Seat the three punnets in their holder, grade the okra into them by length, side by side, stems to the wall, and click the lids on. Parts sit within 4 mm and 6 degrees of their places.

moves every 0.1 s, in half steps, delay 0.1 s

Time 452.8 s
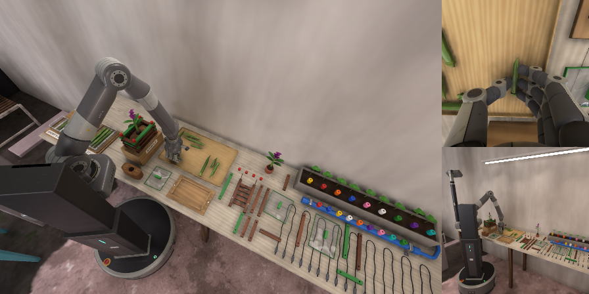C554 R447775427500600500455500411009t500482676i530513678m500514678r470513678e408616413

R500414524500488500500
R502416560500474500500
R500430596498458500500e460482506
R492442612498444500500
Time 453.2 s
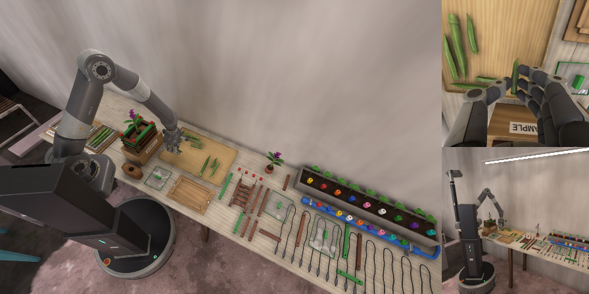C554 R447758434500600501466501406009t500482676i530513678m500514678r470513678e397607410

R482450614500438500500
R468456606500436500500
R456460596500434500500
R448466586500434500500
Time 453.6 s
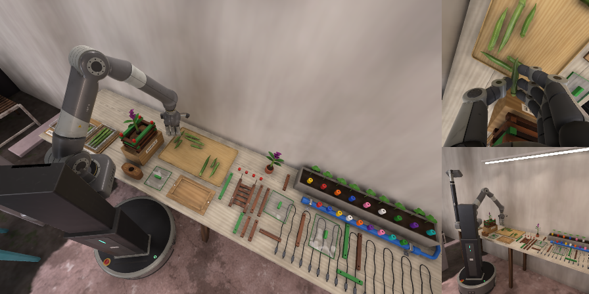C554 R443747458500600500511500401009t500482676i530513678m500514678r470513678e391607413

R440472578500434500500
R432478568502436500500
R426482560502436500500
R420486550500434502500
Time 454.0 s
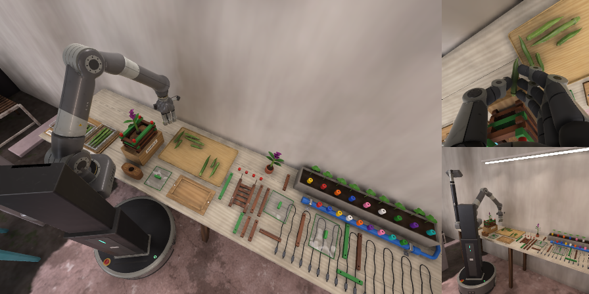C554 R429740476500600500558500419009t500482676i530513678m500514678r470513678e386606415

R416490546500434502500e488496502
R410494542500436500500e486496502
R404496536500436500500
R398498530502434502500
